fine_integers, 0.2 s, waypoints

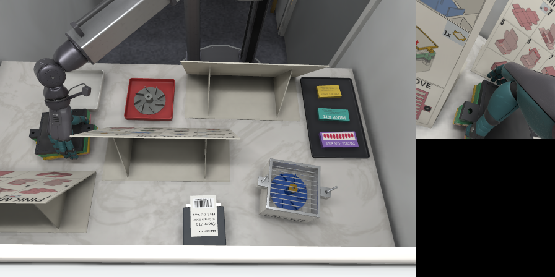R 665 -539 64, -3 13 -99, 98 -20 -5, 93, tips 15 -15 119, 21 108 116, 4 109 121, -13 110 117, -28 105 96. Base. Camera 1035 -163 902, -40 4 -92, 4 100 3
66467,-53885,6394,-23409,-19127,-950,9310,1490,-1490,11944,2105,10807,11638,423,10947,12077,-1270,10998,11737,-2785,10475,9628,0,0,0

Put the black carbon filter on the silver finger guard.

66465,-53887,6394,-23408,-19129,-950,9201,1490,-490,12244,2105,9907,12038,423,9847,12277,-1270,9798,11937,-2785,9475,10228,1,3,0
